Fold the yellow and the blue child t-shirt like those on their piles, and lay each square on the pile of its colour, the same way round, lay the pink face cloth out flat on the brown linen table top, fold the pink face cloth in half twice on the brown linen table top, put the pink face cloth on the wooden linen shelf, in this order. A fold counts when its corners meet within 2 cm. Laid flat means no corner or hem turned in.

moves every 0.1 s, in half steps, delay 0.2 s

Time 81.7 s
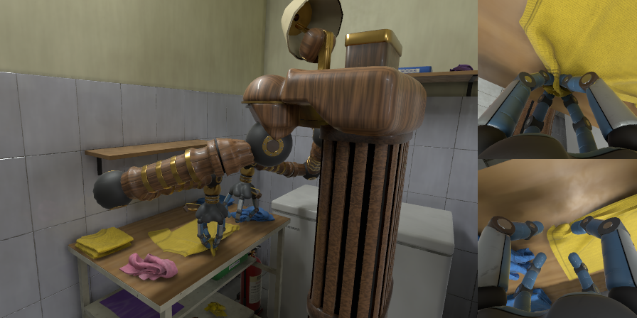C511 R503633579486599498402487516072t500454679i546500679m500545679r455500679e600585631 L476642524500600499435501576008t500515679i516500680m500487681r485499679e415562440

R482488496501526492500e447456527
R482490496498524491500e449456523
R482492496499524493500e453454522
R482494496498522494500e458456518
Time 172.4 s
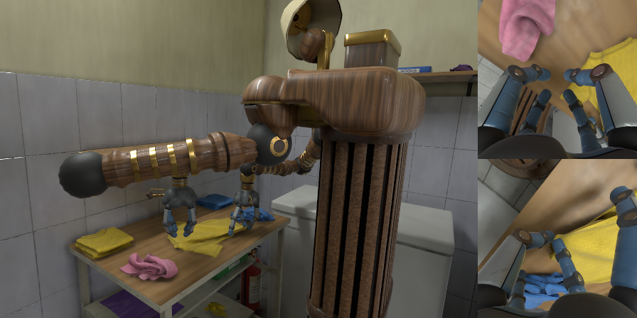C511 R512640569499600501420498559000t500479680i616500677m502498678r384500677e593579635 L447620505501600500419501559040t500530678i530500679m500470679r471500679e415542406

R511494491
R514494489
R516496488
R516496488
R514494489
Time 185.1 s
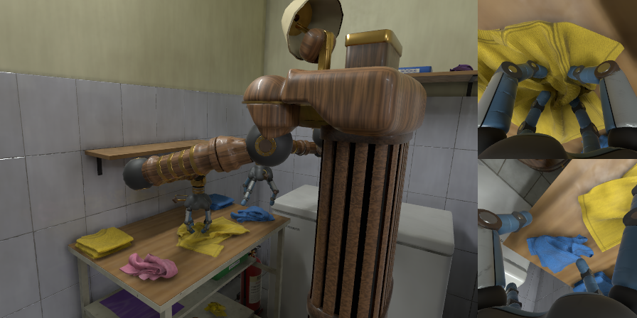C511 R530615590500600500420500559119t500430679i644500659m500569679r354500658e620554641 L455648573500600500420500559048t500536679i536500679m500469679r464500679e421559476

Lt500496500i495500500m500505500r505500500
Lt500496500i495500500m500505500r505500500
L502504496t500495500i495500500m500505500r505500500
Lt500495500i495500500m500505500r505500500
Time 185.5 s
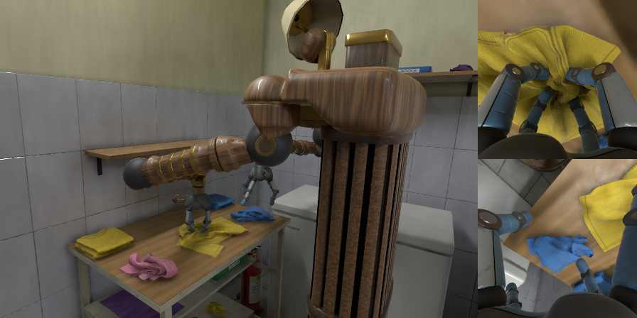C511 R530615590500600500420500559119t500430679i644500659m500569679r354500658e620554641 L455648573500600500420500559038t500531679i531500679m500474679r469500679e421558476

Lt500495500i495500500m500505500r505500500
L500502497t500495500i495500500m500505500r505500500
Lt500495500i495500500m500506500r505500500
L500504497t500495500i494500500m500506500r506500500
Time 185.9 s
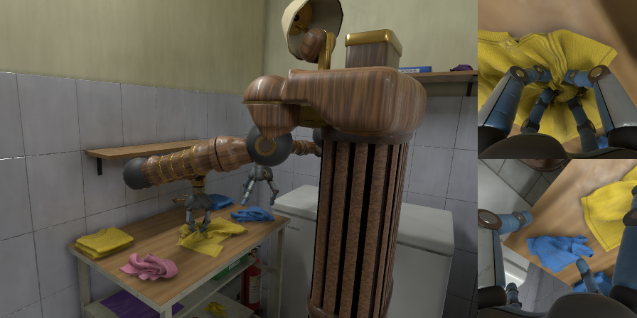C511 R530615590500600500420500559119t500430679i644500659m500569679r354500658e620554641 L455647573500600500420500559027t500526679i526500679m500479679r474500679e421558476

Lt500494500i494500500m500506500r506500500
Lt500494499i493500499m500507499r507500499
Lt500493499i493500499m500503499r507500499
Lt500498499i493500499r508500499
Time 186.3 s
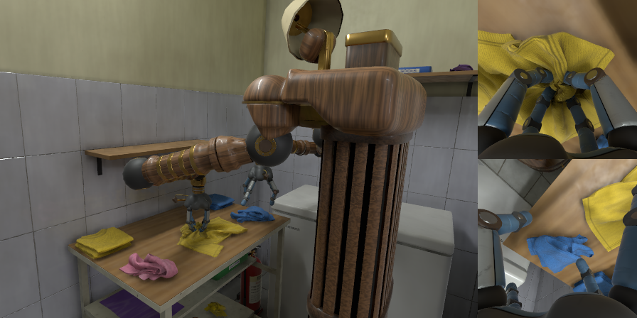C511 R530615590500600500420500559119t500430679i644500659m500569679r354500658e620554641 L455647573500600500420500559019t500522680i521500680m500483680r478500680e421558476

L500504497i492500499r503500499
L501504494t500494497i493500496m500509496r508501496
Lt500490495i489500493m500514493r512501493
L502504496t500489495i488500492m500516492r514501492
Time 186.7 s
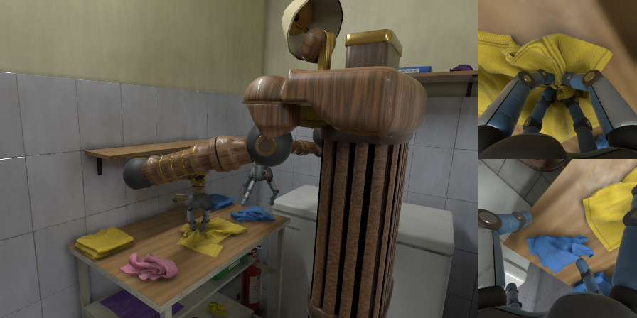C511 R530615590500600500420500559119t500430679i644500659m500569679r354500658e620554641 L455647573500600500420500559018t500521680i518500681m500483681r480499681e421558476

hold
Lr512500494
hold
hold
L500504497
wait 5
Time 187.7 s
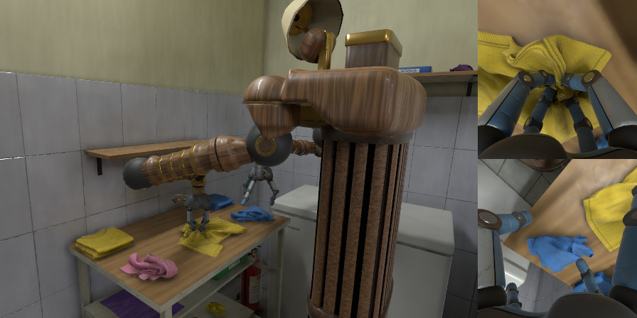C511 R530615590500600500420500559119t500430679i644500659m500569679r354500658e620554641 L455647573500600500420500559013t500518679i517500679m500486680r482500679e421558476

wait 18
Rt500498500i501500498m500502500r501500501
Rt500490503i494500505m500511502r509500507
Rt500479503i482500512m500525502r521500515
Rt500467500i477500514m500529501r530500518
Rt500473498i475500512m500530498r528500515
hold
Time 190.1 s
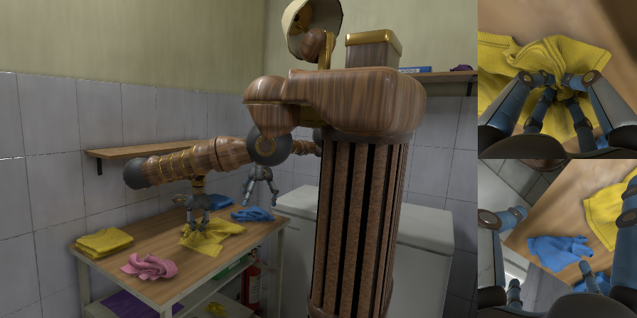C511 R530615590500600500420500559162t500409682i625500673m500591681r372500671e620554641 L455647573500600500420500559013t500518679i517500679m500486680r482500679e421558476

Rt500492499
Rt500494499i499500499
Rt500496499
R496500498t500512500i496500500m500496500r505500500 L500500497502500499500
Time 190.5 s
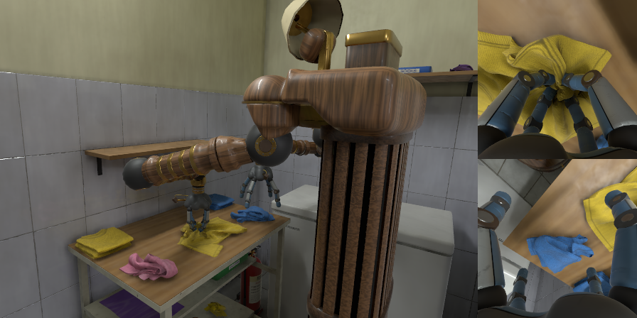C511 R530615590500600500420500559195t500390679i610500679m500609679r390500679e620554641 L455647573500600500420500559013t500518679i517500679m500486680r482500679e421558476

R486502498i490500500m500490500r510500500 L499494496505500496500
R474504500t500512500i488500500m500489500r511500500 L497488492509500493500
R468506502t500507499i489500499m500490499r511500499 L494484492513498490500
R464506500i489500500m500490500r511500500 L494482492514498492500
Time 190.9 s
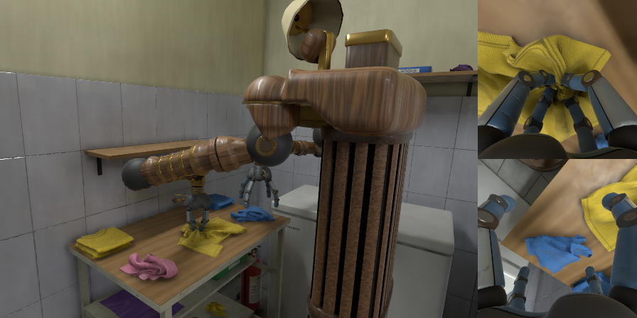C511 R527616591500600500420500559179t500402679i600500679m500600680r399500679e617555641 L454646572503600503420500559012t500518679i517500679m500486680r482500679e420559472

R462508500t500504500i489500500m500489500r511500500 L495480494515500490500
R460510501t500505500i488500500m500489500r512500500 L492480493516500488500
R456512502t500507500i488500500m500489500r511500500e454500506 L491482492517500486500
R453512502t500508500i488500500m500489500r511500500e451498506 L491486492518500488500
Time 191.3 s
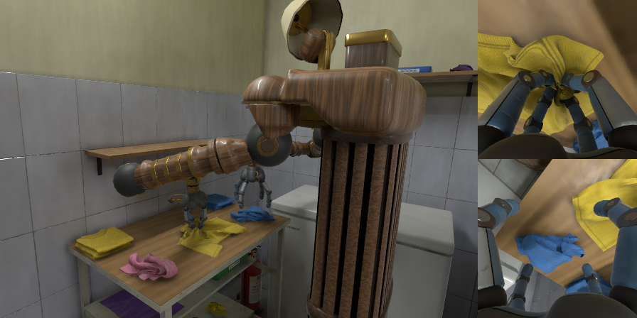C511 R518618591500600500420500559160t500408679i587500679m500588679r413500679e608557642 L453642572510598514419500559012t500518679i517500679m500486680r483500679e418561462

R452512500501498502500t500508500i488500500m500489500r512500500e450508501 L494490492518500488500
R452514497t500508500i488500500m500489500r512500500e452512500 L491490492519500485500
R453516499t500509500i488500500m500489500r512500500 L491492492519500485500
R453516499t500509500i488500500m500488500r512500500 L491492492517500486500
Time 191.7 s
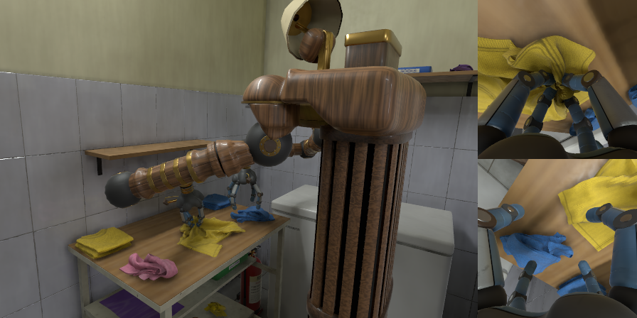C511 R507621592500600500419500559137t500418679i573500679m500575679r427500679e598557643 L452640571520594528419500559012t500518679i517500679m500486680r483500679e417567449

R453516499t500509500i488500500m500488500r512500500 L494494492517500486500
R455516498t500509500i489500500m500488500r512500500 L492494493518500488500
R458516498t500511500i495500500m500495500r505500500 L493496495518500488500
R462514497t500512500i496500500m500494500r505500500 L493496495516500488500
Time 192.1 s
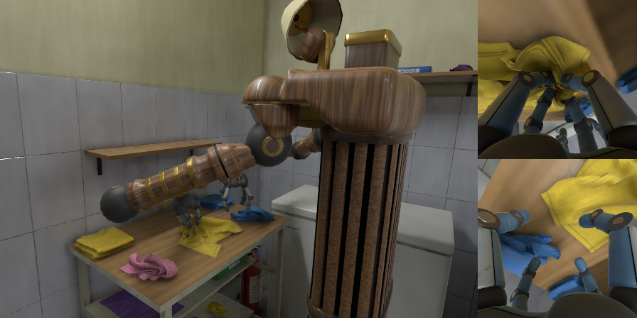C511 R497625592500600500419500559112t500429679i559500679m500561679r441500679e588560643 L450638570529587540419500559012t500518679i516500679m500486680r483500679e420574438

R466514496t500512500 L493498495514500489500
R469514496t500501500i495500499m500495499r505500499 L493498495513500490500
R472512497t500501500i499500500m500498500r501500500 L496500495511498491500
R479508496t500501500i499500500r501500500 L498500497509498495500
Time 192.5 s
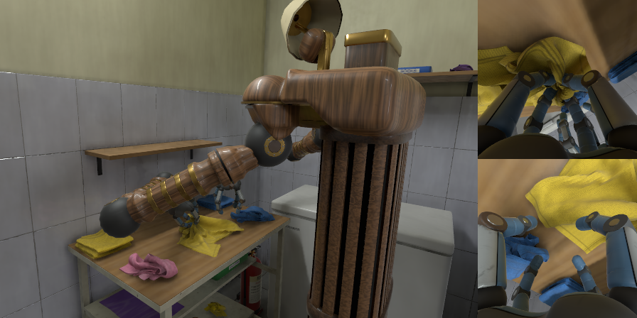C511 R489629592500600500419500559094t500442679i555500679m500556679r445500679e580562641 L449638570536580549419500559012t500517679i516500679m500486680r483500679e423580431

R490504497t500506499i496500499m500495499r505500499 L500498497506500498500
Rt500503500i501500500m499500500r499500500
Rt500502500 L502498499
hold
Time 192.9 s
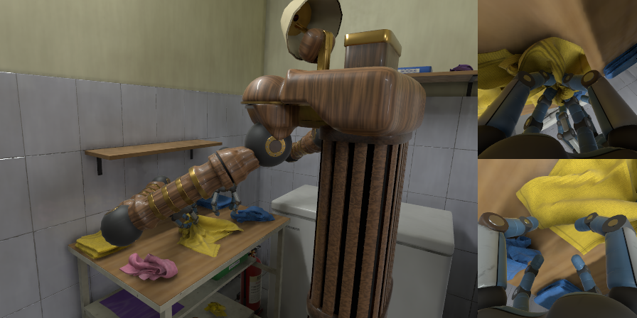C511 R486630591500600500419500559088t500445678i552500678m500552678r448500678e578562641 L448637570538577552419500559012t500517679i516500679m500486680r483500679e425583428

Rt500501500m500501500
hold
L503500498
hold
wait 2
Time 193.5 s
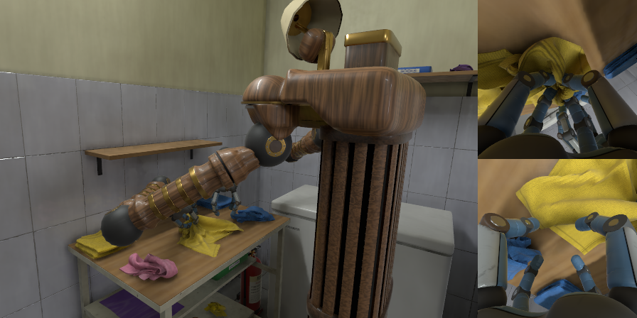C511 R486630591500600500419500559090t500445679i555500679m500554679r445500679e578562641 L448638570538577552419500559012t500517679i516500679m500486680r483500679e425583428

R496498501502494499500t500504500i496500500m500496500r504500500e488490502
R488498502502488499500t500502499m500496499r504500499e481486502
R484500502500484500500t500505499i492500498m500491498r509500498e483490501
R482500504500480500500t500500501i499500500m500499500r501500500
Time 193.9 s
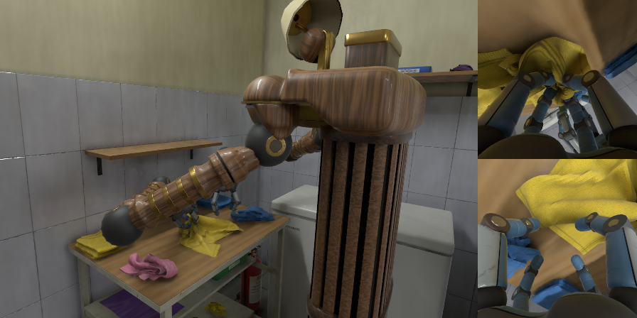C511 R484630592500600501416500555085t500448679i552500679m500552679r448500679e576561641 L448638570538577552419500559012t500517679i516500679m500486680r483500679e425583428

R482500504500478500500t500503500i497500499m500497500r503500500
R481502502500476500500t500500501i502500501m500503501r498500501
R480504503500474500500
R477506503500474500500r498500501
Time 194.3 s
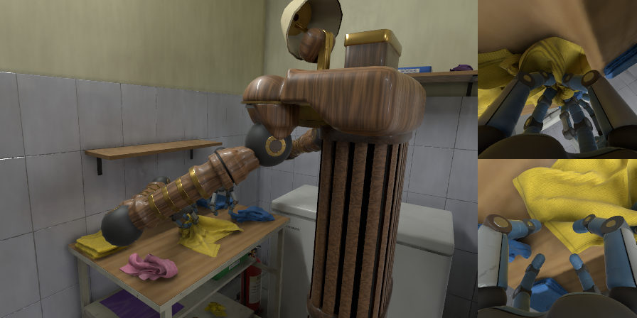C511 R480631593500600500408500540079t500450679i549500678m500549678r451500678e572559641 L448638570538577552419500559012t500517679i516500679m500486680r483500679e425583428

R477508503500474500500
R477508500500472500500
R477508500501472502500e478492497
R479510499501474502500e478490497
